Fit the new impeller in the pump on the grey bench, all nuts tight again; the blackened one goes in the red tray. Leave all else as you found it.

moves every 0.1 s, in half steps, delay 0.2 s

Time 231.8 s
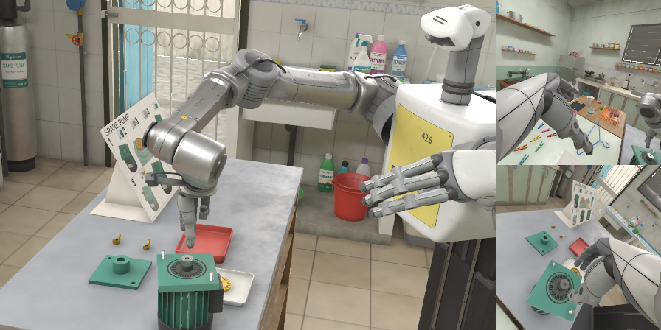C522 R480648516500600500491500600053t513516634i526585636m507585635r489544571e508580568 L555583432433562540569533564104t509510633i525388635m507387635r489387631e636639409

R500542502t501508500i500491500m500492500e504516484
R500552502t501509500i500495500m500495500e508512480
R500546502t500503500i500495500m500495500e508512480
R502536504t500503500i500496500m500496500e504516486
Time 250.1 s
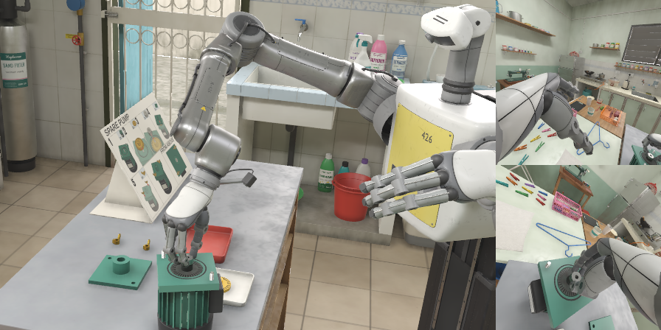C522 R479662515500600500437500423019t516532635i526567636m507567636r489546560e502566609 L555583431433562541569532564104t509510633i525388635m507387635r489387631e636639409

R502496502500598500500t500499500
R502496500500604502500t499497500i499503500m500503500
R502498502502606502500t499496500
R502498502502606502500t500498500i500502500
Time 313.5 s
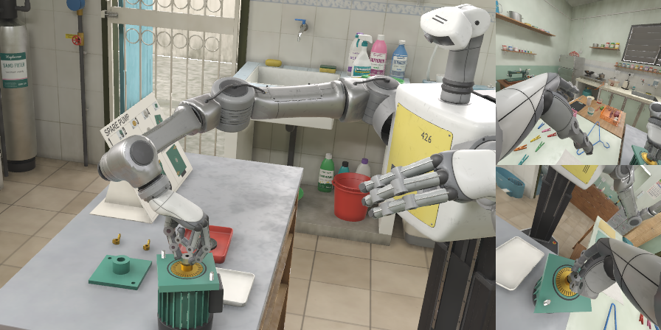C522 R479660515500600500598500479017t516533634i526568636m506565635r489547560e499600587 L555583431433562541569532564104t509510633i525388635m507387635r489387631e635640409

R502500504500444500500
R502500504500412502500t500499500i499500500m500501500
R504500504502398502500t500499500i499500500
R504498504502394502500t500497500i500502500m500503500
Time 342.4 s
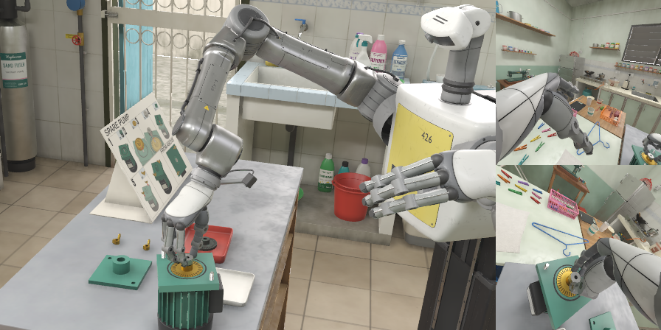C522 R479661515500600500433500426020t515531635i526567636m507566636r489544572e504561605 L555583431433562541569532564104t509510633i525388635m507387635r489387631e635640409

R502498502500590500500t502519494i499492497m500492496
R502498500500608502500t501517495i498491497r500500497
R502498500502614502500t501517495r500500497
R500498500502614502500t501518495m499492497r500500497
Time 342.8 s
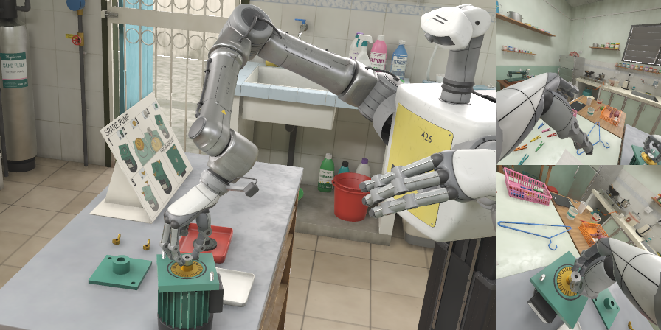C522 R480662516501600499404501473017t516533634i526567635m507566635r489544568e505560594 L555583432433562540569533564104t509510633i525388635m507387635r489387631e635640409

R500498500502614502500t502518495r500500497e520528400
R500498502502614500500t502518494i499492498r500501497
R500498502502616500500t502519494m500493497r500501497
R500498502502614500500t501519494r500501497e514558428
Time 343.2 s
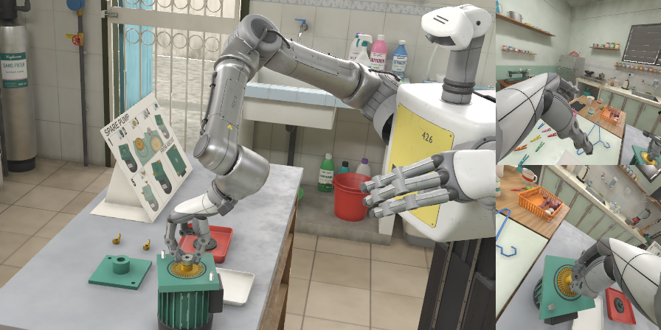C522 R480662515500600499415501553017t516533634i525566635m507565635r489544564e509565576 L555583431433562540569532564104t509510633i525388635m507387635r489387631e635639409

R500498502502614500500t501519494
R500498502500614500500t501519494r500501498
R500498502500616500500t501518495
R500498504500614500500t501518495r500501499
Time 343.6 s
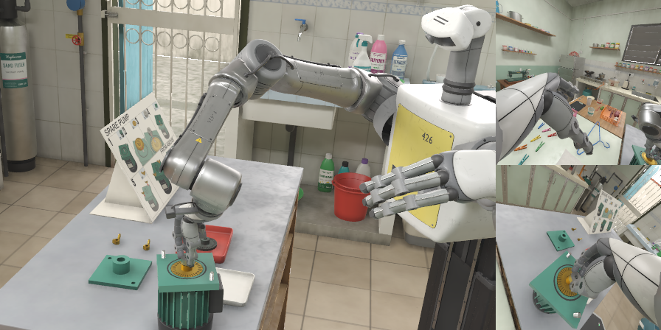C522 R480662515500600500482500598017t516533634i526567635m507566635r489545561e510578564 L555583431433562540569532564104t509510633i525388635m507387635r489387631e635639409

R500498504500614500500t501518495
R500498504500614500500t501518494
R500498504498614500500t501517494
R500500506498614500500t501517494
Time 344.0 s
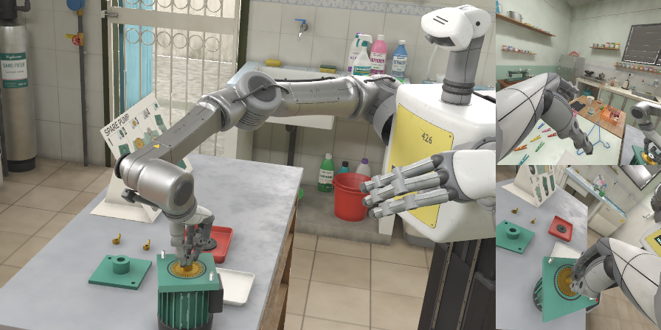C522 R480662515500600501560500580017t516534634i526567636m507566635r489546560e509594562 L555583431433562540569532564104t509510633i525388635m507387635r489387631e635639409

R500498506498614500500t501517495m499491496
R502498506498616500500t501517495e460504594 Le496504502
R502498506498608498500t501517495
R502496506496570498500t501517495m500492497
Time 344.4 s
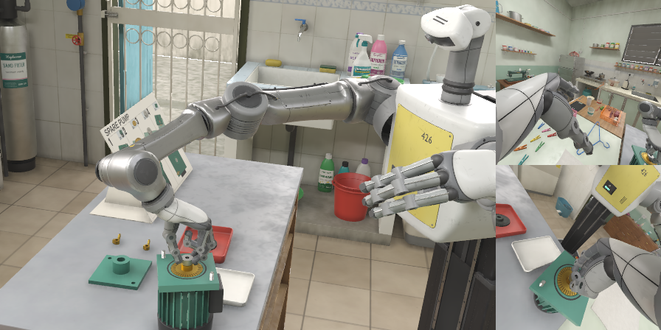C522 R479662515499600501600501510017t516534634i526567636m506566635r489546560e502598576 L555583431433562541569532564104t509510633i525388635m507387635r489387631e635640409

R502496504496528498500t501517495
Rt501517495
Rt500517495
Rt500513496i499494498m500494498
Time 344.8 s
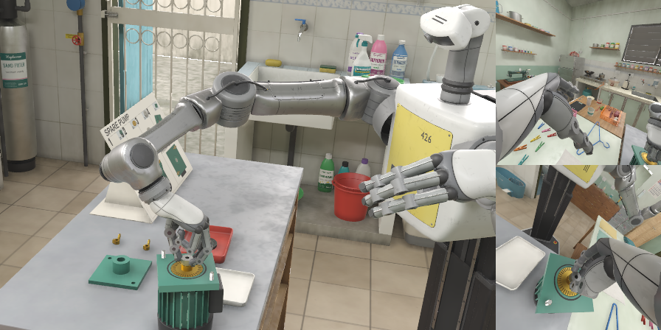C522 R479662515500600501598500479017t516533634i526567635m506566635r489546560e499597586 L555583431433562541569532564104t509510633i525388635m507387635r489387631e635640409

R502498504498496500500t500505499i500498499m500498499
R502498504500486500500t500499500i500501500m500501500
R502498504500448500500
R502500504500410500500t500499500i500501500
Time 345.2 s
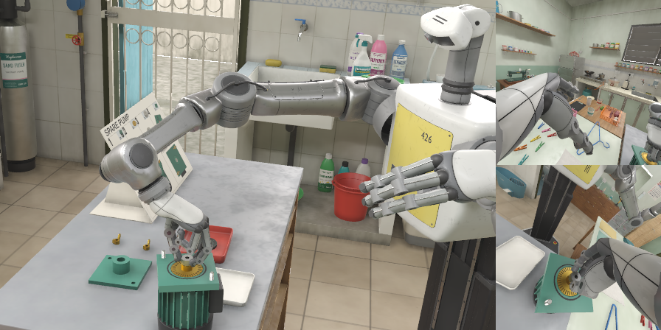C522 R479662515500600500599500483019t516532635i526568635m507567635r489546560e499597585 L555583431433562541569532564104t509510633i525388635m507387635r489387631e635640409

R504498502500392502500t500499500m500500499
R504496502502386502500t500497500i500503500m500502500
R502496504502384502500t499497500i500504500m500504500
R502496504502386502500i500503500
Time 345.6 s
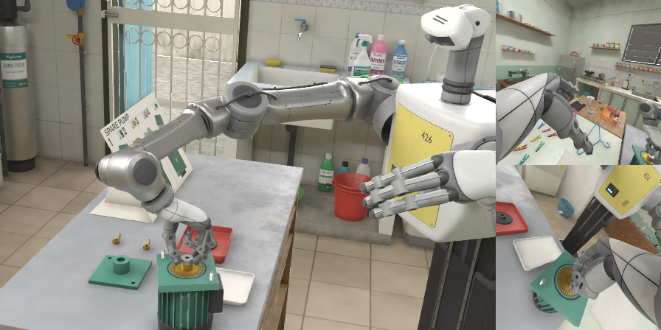C522 R479662515500600499585500552023t515531634i526570636m506569635r489546560e506598567 L555583431433562541569532564104t509510633i525388635m507387635r489387631e635640409

R504496504502386502500i500501500r500499503
R504496504502386502500r500498506e516426490
R502496504502386502500t500501500r500497507
R502496504500386502500r500499506
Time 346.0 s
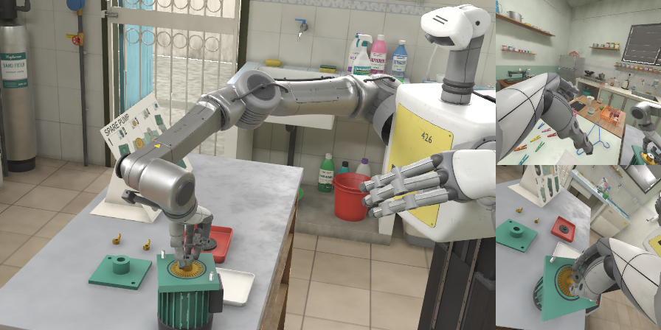C522 R479662515500600499519501598028t515528635i526573636m506572635r489545563e510585562 L555583431433562541569532564104t509510633i525388635m507387635r489387631e635640409

R502496504500386500500r500500505
R502496504500388500500r500500503
R502496502500388500500
R502496502500388500500
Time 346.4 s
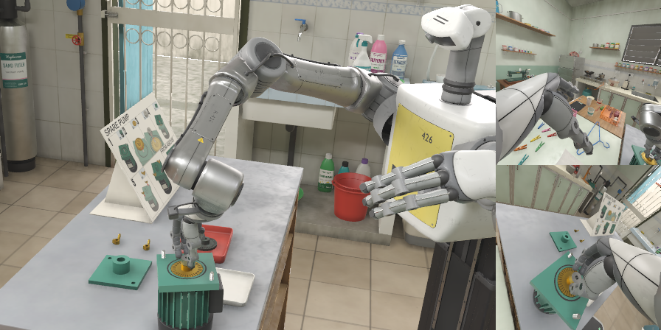C522 R479662515500600500440500580027t515529635i526573636m506572635r489544571e510570569 L555583431433562541569532564104t509510633i525388635m507387635r489387631e635640409

R502496502498388500500
R504496502498394500500e488466572
R504498504498432500500
hold
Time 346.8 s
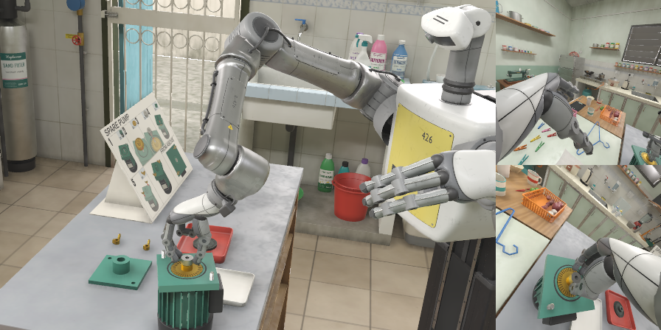C522 R479662515500600501401500511027t515529635i526573636m506572635r489543571e508560583 L555583431433562541569532564104t509510633i525388635m507387635r489387631e635640409

R502498500498498500500
hold
hold
hold
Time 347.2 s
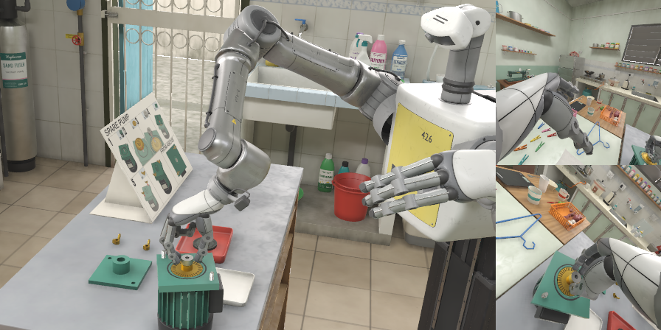C522 R480662515500600501400500500027t515529635i526573636m506572635r489543571e508559585 L555583431433562541569532564104t509510633i525388635m507387635r489387631e635640409

R500498504500504500500t501504500i500496500m500497500
R500498502500506500500t501506500i500494500m500495500
R500498502500508500500t501506500i500494500m500495500
R502498502498510500500t500500499i500494500m500495500
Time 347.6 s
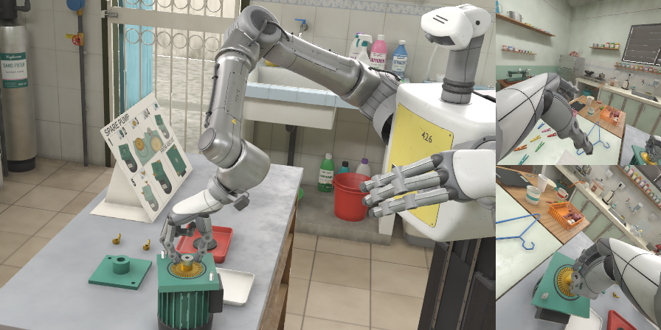C522 R480662515500600501400500503022t515531635i526569636m506569635r489543571e508559585 L555583432433562540569533564104t509510633i525388635m507387635r489387631e635640409

R502498502498512500500t500500499i499499500m500495500
R502500502500520500500t501506499i499497499m500499499
R502500502500554500500t502514497i499495498m500497498r500500499
R502498502500590500500t502520495i499492498m500494497r500500497
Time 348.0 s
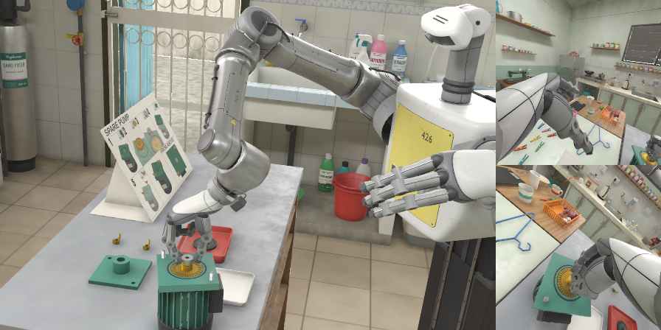C522 R479662515500600500401500513019t515531635i526566636m507566636r489543571e508560583 L555583431433562541569532564104t509510633i525388635m507387635r489387631e635640409

R500498502502608500500t502521494i498491497m500492497r500500497
R500500502502610500500t502520494r500500497
R500500502500610500500t502519494r500500497
R500500504500612500500t502519494r500500497
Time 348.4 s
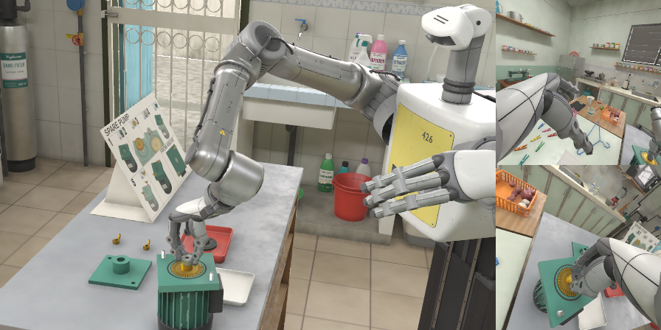C522 R480662515500600500433500575017t516533635i526566636m507566635r489543567e510568570 L555583431433562540569532564104t509510633i525388635m507387635r489387631e635640409

R500498504500612500500t502519494r500501497
R500498502500610500500t502519494r500501497
R500500504500610500500t502519494r500501497
R500500504500610500500t501518494i499490497m499491496
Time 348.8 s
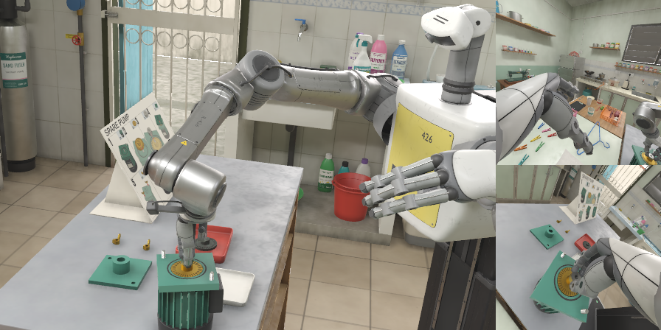C522 R480662515500600500508500600017t516534635i526567636m507567636r489544563e510583563 L555583431433562540569532564104t509510633i525388635m507387635r489387631e635639409

R500500504500610500500t501518495r500501498
R502500504500612500500t501518495
R502500506500612500500t501518495m500491496r500502499
R502500506498612500500t501518494e464518572
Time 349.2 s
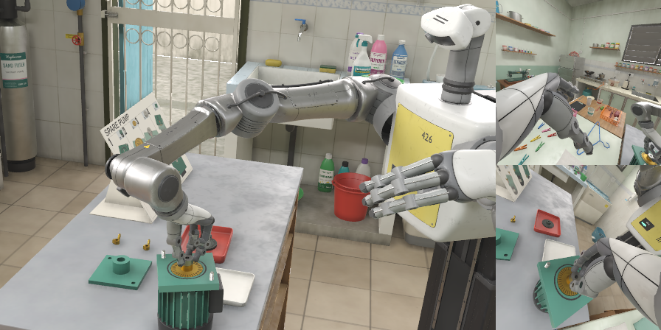C522 R479662515500600500570500571016t516534634i527567636m506567635r489545561e509594562 L555583431433562540569532564104t509510633i525388635m507387635r489387631e635640409

R502500506498612500500t501518494 Le506500500
R502500506498604500500t501518494e462496604 Le504500498
R502498504498566498500t501518495
R502498504498526498500t501519494m500492497
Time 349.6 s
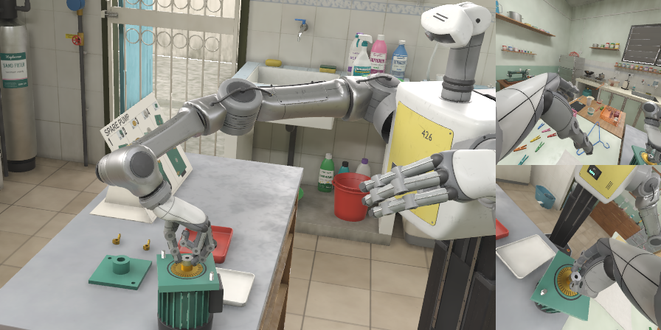C522 R479662515499600501600501490017t516533635i527566636m506566635r489547560e500598582 L555583432433562541569532564104t509510633i525388635m507387635r489387631e636640409

Rt501519494
Rt501519494
R502498504498500500500t501519494
Rt501519494
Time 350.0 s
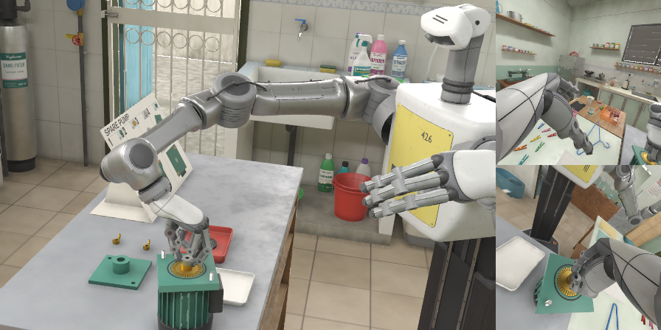C522 R479662515500600501598500479017t516533635i527566636m507566635r489547560e499597586 L555583431433562541569532564104t509510633i525388635m507387635r489387631e636640409

R502498504498498500500t501510498i499495499m500496499
R502498504500494500500t500499500i500499500m500499500
R502500504500470500500i500501500m500500499
R502500504500432502500m500501500
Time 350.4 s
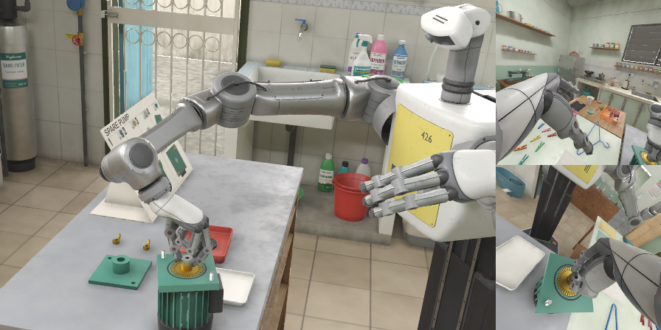C522 R479662515500600500598500481018t516533635i527567636m507567636r489547560e499597586 L555583431433562541569532564104t509510633i525388635m507387635r489387631e636639409

R502500502500404502500t500499500i500501500m500501500
R502498502502394500500i500501500m500501500
R502496502502392502500t499495499i500505499m500504499
R504496504502392502500t500497499i499505499m500505499r500498505
